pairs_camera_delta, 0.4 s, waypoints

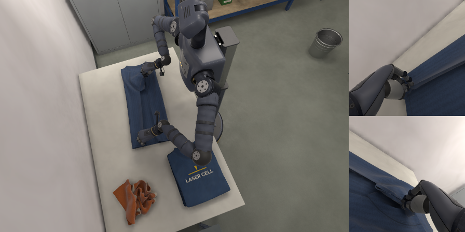R -214 -294 1538, -29 42 86, -96 -12 -27, 0, tips 14 42 125, 22 51 126, 2 52 127, -13 47 122, -28 49 110. L -202 147 1349, -20 47 86, 95 -11 28, 0, tips 15 -49 121, 28 -51 124, 3 -54 125, -13 -49 122, -28 -51 109. Base. Camera 2113, -4 -43 -90

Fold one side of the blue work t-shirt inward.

R: position x=+10 y=+5 z=+11 rotation rx=+0.2 ry=-3.5 rz=+2.8 thumb thumb_x=+6 thumb_y=+42 thumb_z=-23 index index_x=-4 index_y=-23 index_z=-11 middle middle_x=+3 middle_y=-15 middle_z=-8 ring ring_x=+0 ring_y=+1 ring_z=+0 little little_x=+0 little_y=+0 little_z=+0 | L: position x=+5 y=+2 z=+7 rotation rx=-0.9 ry=-4.8 rz=+2.3 thumb thumb_x=+5 thumb_y=-25 thumb_z=-15 index index_x=-9 index_y=+14 index_z=-8 middle middle_x=+2 middle_y=+10 middle_z=-5 ring ring_x=+0 ring_y=-1 ring_z=+0 little little_x=+0 little_y=+0 little_z=+0 | base forward=+0 left=+0 turn_left=+0.0
